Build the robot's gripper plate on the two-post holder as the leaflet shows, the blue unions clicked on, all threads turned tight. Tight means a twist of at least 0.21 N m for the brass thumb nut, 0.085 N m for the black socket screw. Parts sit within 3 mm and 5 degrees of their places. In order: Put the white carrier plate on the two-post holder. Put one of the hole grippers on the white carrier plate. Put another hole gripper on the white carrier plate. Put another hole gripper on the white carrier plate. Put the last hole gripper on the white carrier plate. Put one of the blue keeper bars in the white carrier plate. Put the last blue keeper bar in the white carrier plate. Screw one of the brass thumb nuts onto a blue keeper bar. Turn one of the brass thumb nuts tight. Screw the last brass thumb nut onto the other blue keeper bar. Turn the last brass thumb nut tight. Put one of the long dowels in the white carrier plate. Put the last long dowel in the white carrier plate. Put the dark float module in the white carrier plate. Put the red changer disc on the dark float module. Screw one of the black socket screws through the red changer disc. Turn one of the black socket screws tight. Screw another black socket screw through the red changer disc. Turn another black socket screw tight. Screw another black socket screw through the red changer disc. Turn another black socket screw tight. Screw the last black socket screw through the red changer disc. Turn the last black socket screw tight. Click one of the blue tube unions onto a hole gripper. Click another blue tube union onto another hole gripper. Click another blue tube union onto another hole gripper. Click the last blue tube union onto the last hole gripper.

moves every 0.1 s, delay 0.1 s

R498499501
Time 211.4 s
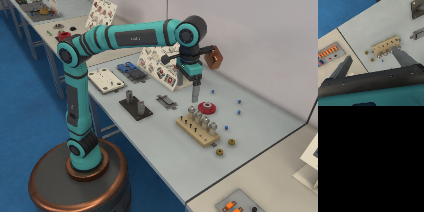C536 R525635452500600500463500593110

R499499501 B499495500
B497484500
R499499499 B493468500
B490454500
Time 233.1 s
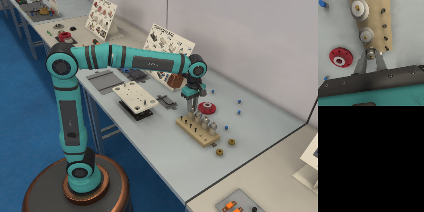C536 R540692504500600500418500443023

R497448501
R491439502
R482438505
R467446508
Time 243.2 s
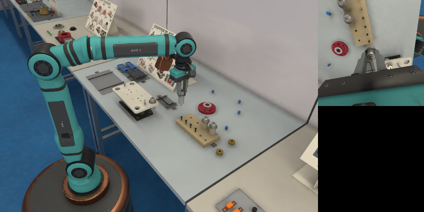C536 R520665498500600500418500443023

R424496510
R425499509
R425501509
R426506509
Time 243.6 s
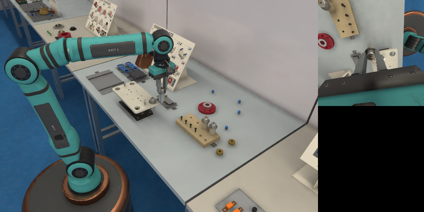C536 R497664501500600500418500443023

R430511509
R443519507
R459526505
R476528503
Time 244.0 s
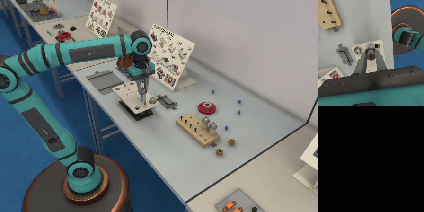C536 R477668504500600500418500443023

R488527501
R495518500
hold
R499503500
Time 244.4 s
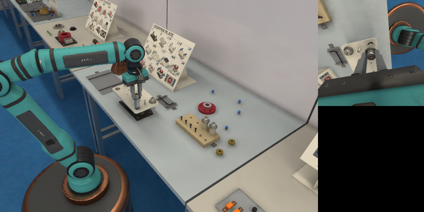C536 R473676504500600500418500443023

hold
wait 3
R499499499
R499501499
R499503499
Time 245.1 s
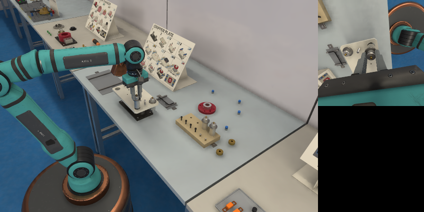C536 R473677504500600500418500443023

R499505499
R499506500
R499506500
R499506500
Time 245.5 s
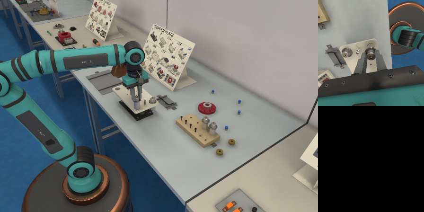C536 R473679504500600500418500443023

R499507500
R499507500
R499507500
R499507499
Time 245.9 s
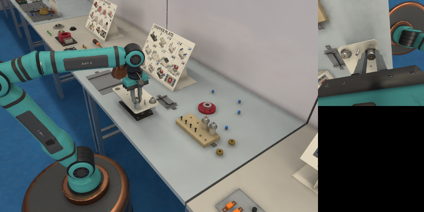C536 R473681504500600500418500443023

R499507499
R499507499
R499506500
R499506500
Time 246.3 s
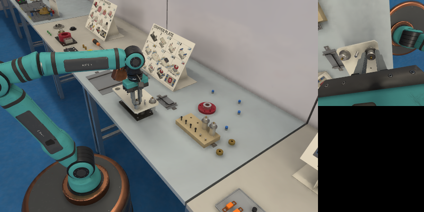C536 R473684504500600500418500443023

R499507500
R499507500
R499507500
R499507500
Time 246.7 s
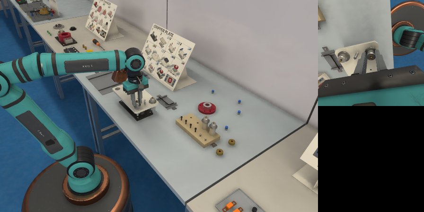C536 R473686504500600500418500443023

R499507500
R499507499
R499506499
hold
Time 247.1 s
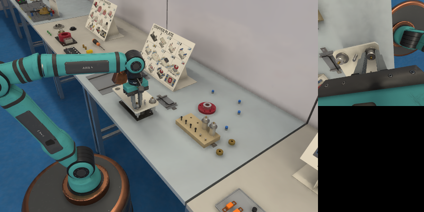C536 R473689504500600500418500443023

R499502500500500500513
hold
hold
hold
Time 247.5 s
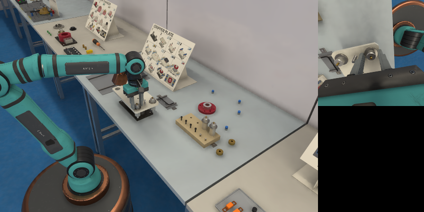C536 R473690504500600500418500443036

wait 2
R500490500
R501480499
R506471498
R514468496
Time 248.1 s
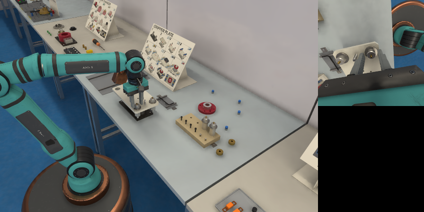C536 R473685504500600500418500443036

R530472492
R547477488
R560485485
R568491483
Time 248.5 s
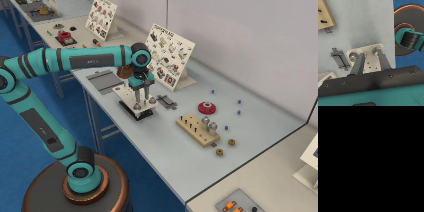C536 R485678501500600500418500443036

R571496482
R572499482
R572501481
R572502481
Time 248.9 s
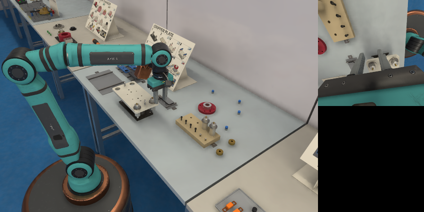C536 R506677496499600500418500443036

R572504481
R573505482
R573506482
R572507482
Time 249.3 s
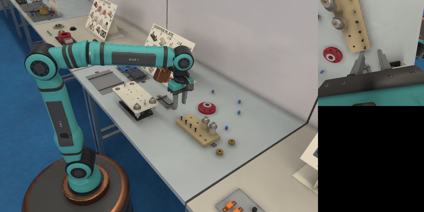C536 R529678490499600500418499443036

R568510483
R562512484
R549513487
R535513491
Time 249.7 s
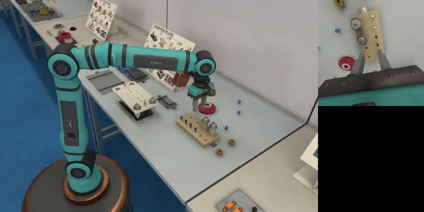C536 R549682485499600500418499443036

R519510495
R509505498
hold
hold
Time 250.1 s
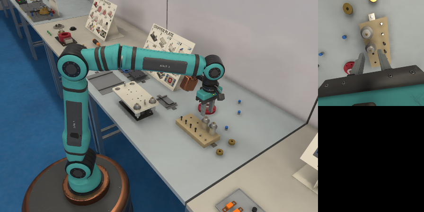C536 R554685484500600500418500443036

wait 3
R498499501
hold
hold
R498504501
R498510501
R498517501
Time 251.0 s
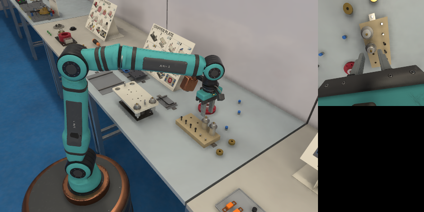C536 R553686484500600500418500443036

R498520500
R499519500
R498517500
R499511500
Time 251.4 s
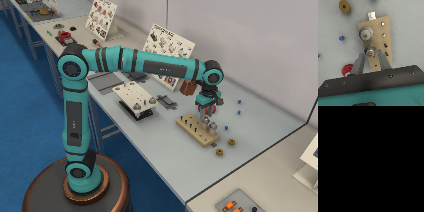C536 R553692484500600500418500443036

hold
hold
R499499501500500500485
hold
